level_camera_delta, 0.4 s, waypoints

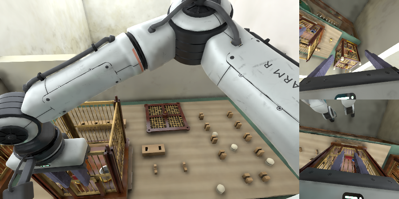R -198 404 170, -1 100 8, -100 0 -9, 40. L -461 158 -3, -36 87 35, -70 0 -71, 128. Base. Head -25 37. Camera 588, 0 60 80, 100 0 0

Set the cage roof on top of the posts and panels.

R501494495 L500500500 B500500500
